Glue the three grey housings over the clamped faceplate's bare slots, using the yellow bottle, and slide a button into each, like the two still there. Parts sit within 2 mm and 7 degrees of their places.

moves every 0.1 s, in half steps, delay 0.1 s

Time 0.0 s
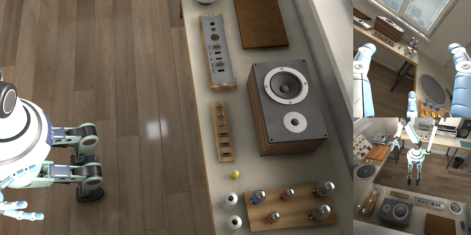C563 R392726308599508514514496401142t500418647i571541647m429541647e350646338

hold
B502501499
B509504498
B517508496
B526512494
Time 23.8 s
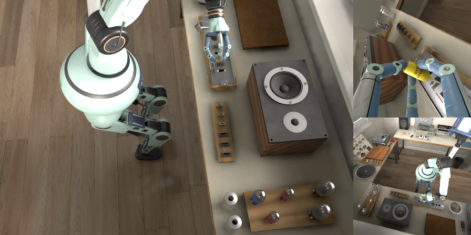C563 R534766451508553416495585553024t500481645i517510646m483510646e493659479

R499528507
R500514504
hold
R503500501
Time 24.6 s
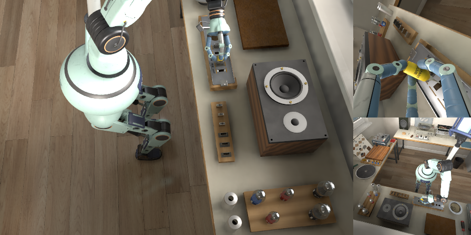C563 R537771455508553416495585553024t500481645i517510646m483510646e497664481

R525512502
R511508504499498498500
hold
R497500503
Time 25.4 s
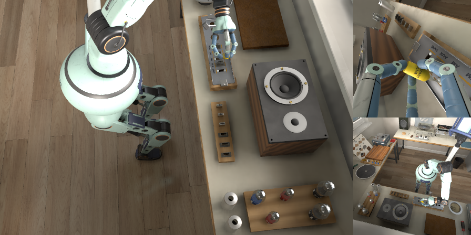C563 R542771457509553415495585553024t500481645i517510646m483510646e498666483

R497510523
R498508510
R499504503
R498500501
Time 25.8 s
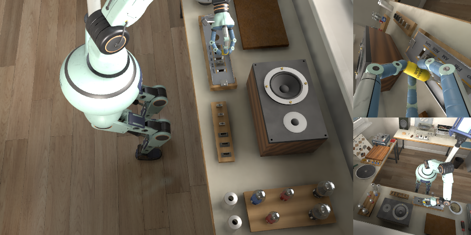C563 R541772463508553415495585552024t500481645i517510646m483510646e498668486

R486492497
R472486495
R463494494
R463506494
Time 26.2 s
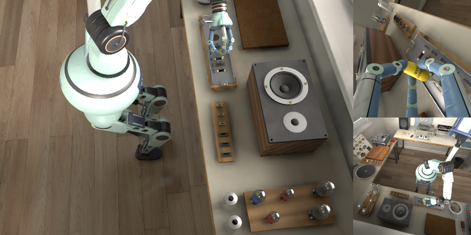C563 R539771463509553415495585553024t500481645i517510646m483510646e496666485

R475510498
R492508501
R499504503
R501496502
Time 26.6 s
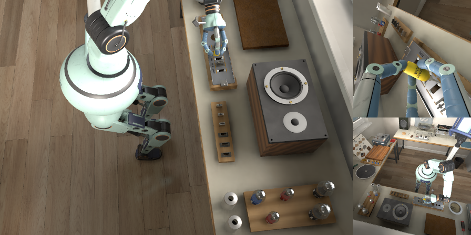C563 R533772462509553415495585552024t500481645i517510646m483510646e495665486

R501474502
R501454502503500501500
R503456507510500502500
R507472517520502502500
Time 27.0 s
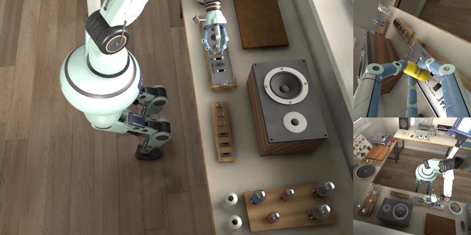C563 R533767463508554416495584553024t500481645i517510646m483510646e493661484

R513496529534502503500
R517512540548500505500
R519518544554500505500
R516518543552500504500
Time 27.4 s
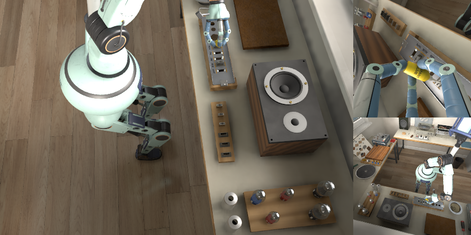C563 R535765468507569428494572569024t500481645i517510646m483510646e488654478

R513514531538500503500
R509510520527500502500
R505504511513500501500
hold
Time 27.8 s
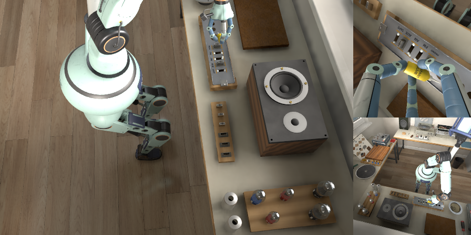C563 R538770477505590456492544589024t500481645i517510646m483510646e485651473

hold
hold
hold
R513496486506508499500
R532494467514518498500
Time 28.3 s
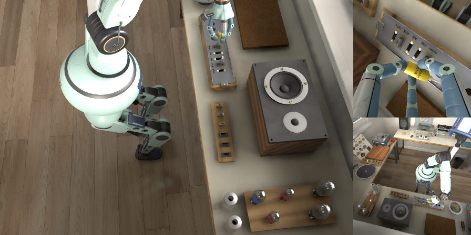C563 R538770477504590457492543590024t500481645i517510646m483510646e485651472

R555494441524532496500
R575498422531544496500
R583506414534548494500t500504499i489496495
R578520419532544493500
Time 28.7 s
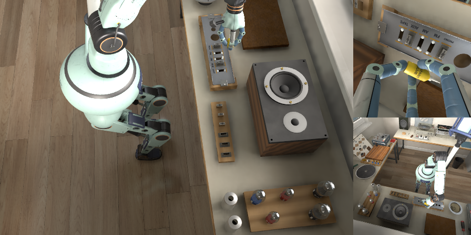C563 R549769466498596473514527595024t500481645i517510646m483510646e489651464

R562542436524534494500
R543564453517526495500
R524576475511514495500
R511576489506508498500
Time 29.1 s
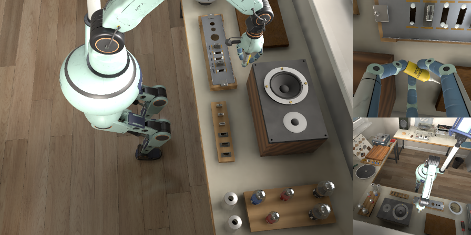C563 R563778453497600493540508591024t500481645i517510646m483510646e499659455

R503558497
R500534500
R498516501
hold
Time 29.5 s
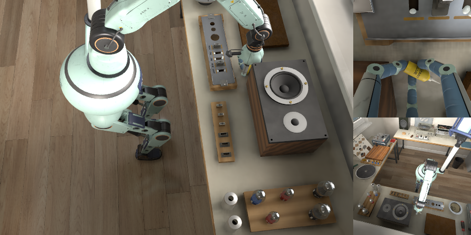C563 R565790451497600495543505590024t500481645i517510646m483510646e506666453

hold
hold
Rt500502499i494498498m505498498
Rt500499500i499500500m501500500
Rt500498500i502501500m498501500
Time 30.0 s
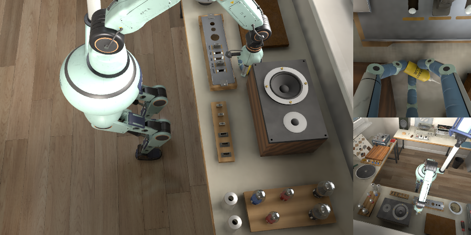C563 R565791451498600495543505590024t500481645i517510646m482510646e506666453

Rt500496500i504502500m497502500
Rt500494500i505503500m495503500
Rt500495501i505503500m495503500
Rt500496501
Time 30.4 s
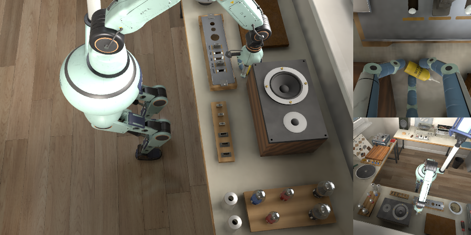C563 R565791451498600495543505590032t500476646i521512646m479512646e506666453

hold
hold
hold
R500474500t500501500
R500444500500498500500t500504499i496497499m505498499
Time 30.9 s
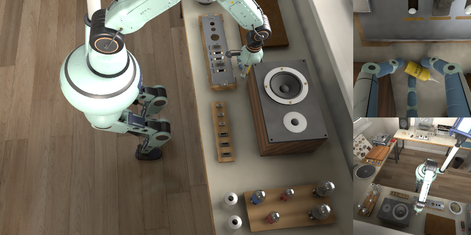C563 R565791451498600495543505590040t500473647i524514646m476514646e506666453

R495418498499494503500t500501500i499499500m502499500
R489408494499486507500t500503499i497498499m504498499
R479430492497472512500t500498501i500501501m499500501
R467464488495458519500
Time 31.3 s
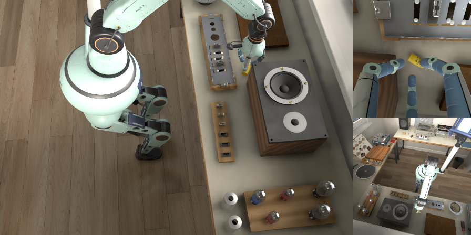C563 R564777451497600494540506591035t500475646i523513646m478513646e498658453

R454488483492442527500i501501501
R441498480490428533500
R433502476489420535500
R433500475490418537500
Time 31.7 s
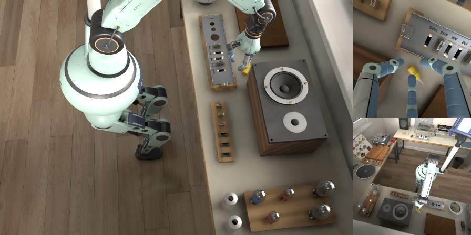C563 R555770447484598486503514599037t500473647i523514647m477513647e496656454

R440500461490416537500
R451502443490414537500
R473502412490414537500
R492502384488414538500
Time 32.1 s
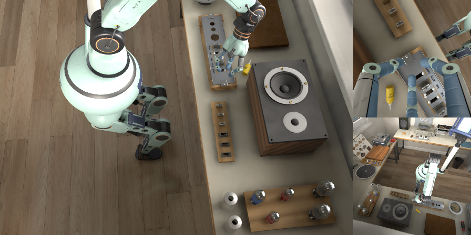C563 R540770437474589462434512574037t500473647i523513647m477513647e494655456

R501502371488416538500
R503502366490414537500
R504502368489416535500
R502502373490420533500
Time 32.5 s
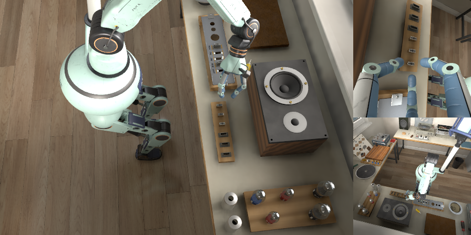C563 R539770409482578441402492518037t500473647i523513647m477513647e495655450

R501506386490428528500
R502512408492440523500
R502520434494458518500
R502526458496474511500
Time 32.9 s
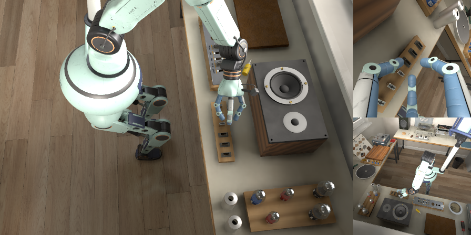C563 R540771385500572431410470468037t500473647i523513647m477513647e494655442

R500528480
R499526494500496500500
R499516498
hold
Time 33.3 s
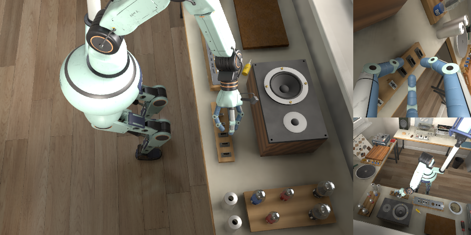C563 R541776379505571430416465458037t500473647i523513647m477513647e497658439

hold
hold
R490512498
R482524493500502500500
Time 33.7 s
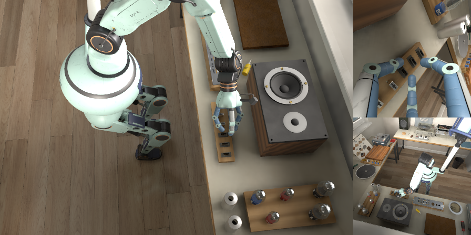C563 R541777379505571430416465458037t500473647i523513647m477513647e497658439

R482528493
R487526495
R493524499
R496520500
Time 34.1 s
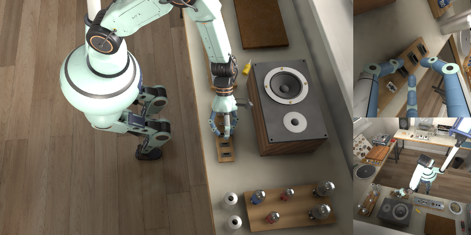C563 R537783378505571430416465459037t500473647i523513647m477513647e499661437

R500512500
hold
hold
Rt500505500i496497500m505497500
hold
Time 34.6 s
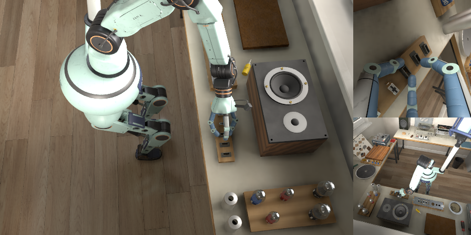C563 R537785378505571430416465459036t500474647i523513647m477513647e501662436

R498502501i496497500m501500500
Rt500502498i497499498m504497497
R500502500
Rt500501499
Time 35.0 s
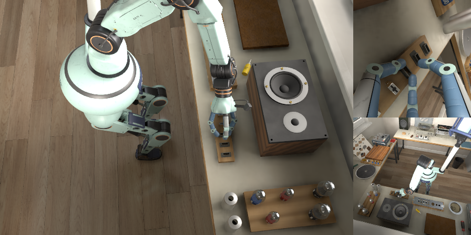C563 R537785378505571430416465459030t500477646i518510646m479514647e501662436

hold
hold
R500474504
R501448513
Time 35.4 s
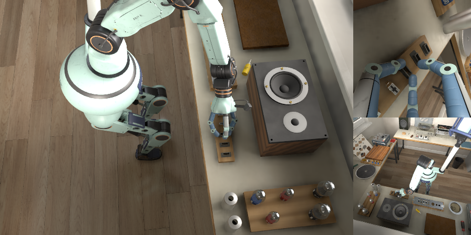C563 R537785378505571430416465459030t500477646i517511645m479514646e501663436

R501436532
R502440556
R505452587502502499500
R505468613
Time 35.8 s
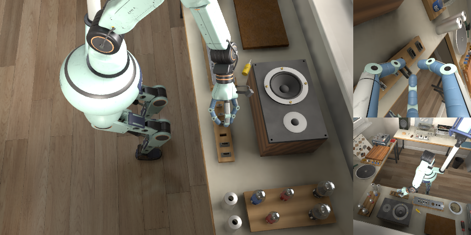C563 R537772387505571430416465459030t500477646i518511645m479514646e493654442

R504482631502500499500
R504494636
R504500637502500499500
R505504639
